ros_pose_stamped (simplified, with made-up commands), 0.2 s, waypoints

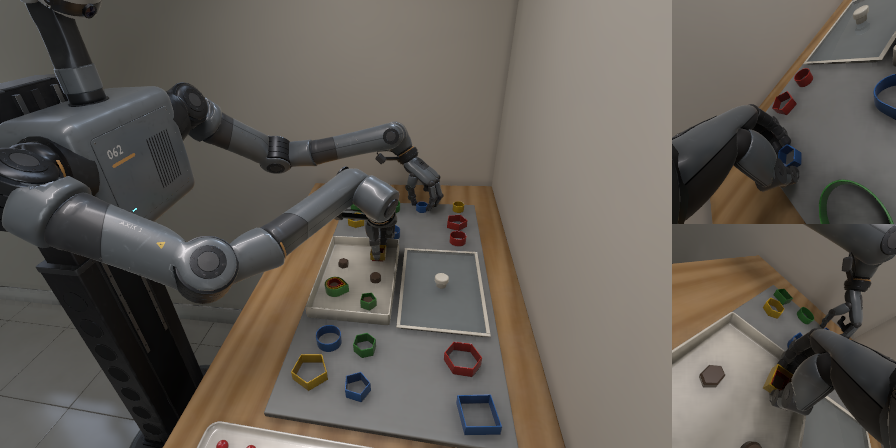R 552 176 45, 0 -1 -100, -2 100 -1, 32, tips 16 22 123, 26 70 124, 6 70 124, -14 43 56. L 653 432 38, -1 0 -100, -92 39 1, 33, tips 17 -21 124, 26 -71 125, 6 -69 125, -13 -41 66. Base. Camera 671 -593 606, -23 82 -53, 97 22 -9
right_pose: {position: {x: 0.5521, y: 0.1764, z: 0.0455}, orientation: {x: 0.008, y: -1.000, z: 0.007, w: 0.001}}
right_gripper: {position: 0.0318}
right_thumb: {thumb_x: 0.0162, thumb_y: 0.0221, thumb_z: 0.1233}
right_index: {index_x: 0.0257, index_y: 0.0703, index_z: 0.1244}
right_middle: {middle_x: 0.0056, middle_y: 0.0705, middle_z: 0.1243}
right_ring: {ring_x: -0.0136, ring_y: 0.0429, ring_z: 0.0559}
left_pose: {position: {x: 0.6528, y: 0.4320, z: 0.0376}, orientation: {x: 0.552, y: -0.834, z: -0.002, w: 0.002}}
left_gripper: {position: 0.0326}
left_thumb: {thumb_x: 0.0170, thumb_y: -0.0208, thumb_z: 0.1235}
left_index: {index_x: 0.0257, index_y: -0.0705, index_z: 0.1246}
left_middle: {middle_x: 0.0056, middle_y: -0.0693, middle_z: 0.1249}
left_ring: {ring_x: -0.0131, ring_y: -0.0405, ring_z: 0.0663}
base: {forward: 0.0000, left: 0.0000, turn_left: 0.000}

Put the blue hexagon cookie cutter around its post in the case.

right_pose: {position: {x: 0.5522, y: 0.1766, z: 0.0423}, orientation: {x: 0.008, y: -1.000, z: 0.007, w: 0.000}}
right_gripper: {position: 0.0174}
right_thumb: {thumb_x: 0.0170, thumb_y: 0.0332, thumb_z: 0.1214}
right_index: {index_x: 0.0257, index_y: 0.0647, index_z: 0.1233}
right_middle: {middle_x: 0.0056, middle_y: 0.0645, middle_z: 0.1225}
right_ring: {ring_x: -0.0135, ring_y: 0.0429, ring_z: 0.0559}
left_pose: {position: {x: 0.6526, y: 0.4313, z: 0.0343}, orientation: {x: 0.552, y: -0.834, z: -0.002, w: 0.001}}
left_gripper: {position: 0.0241}
left_thumb: {thumb_x: 0.0170, thumb_y: -0.0248, thumb_z: 0.1235}
left_index: {index_x: 0.0257, index_y: -0.0655, index_z: 0.1246}
left_middle: {middle_x: 0.0056, middle_y: -0.0633, middle_z: 0.1249}
left_ring: {ring_x: -0.0132, ring_y: -0.0405, ring_z: 0.0664}
